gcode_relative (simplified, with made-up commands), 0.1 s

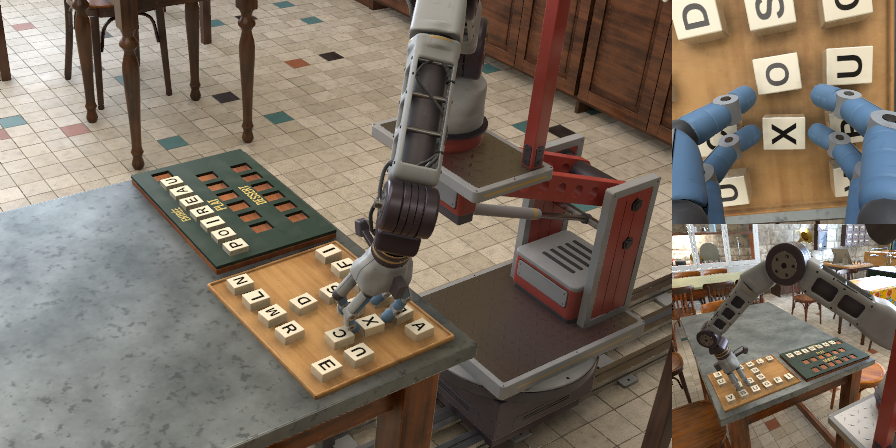R 749 372 32, -1 -34 -94, -100 6 -1, 42, tips 18 -29 146, 18 29 146, -18 29 147, -18 -29 147. Base. Camera 1491 1342 936, -49 -70 -52, -83 55 4

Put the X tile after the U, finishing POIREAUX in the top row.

G91 G1 X0.0 Y0.0 Z0.0 A0.0 B0.0 C0.0 S36.8
M100 (thumb) 0.0 1.0 -0.5
M100 (index) 0.0 -1.5 0.0
M100 (middle) 0.0 -2.0 -0.5
M100 (ring) 0.0 2.1 -0.5
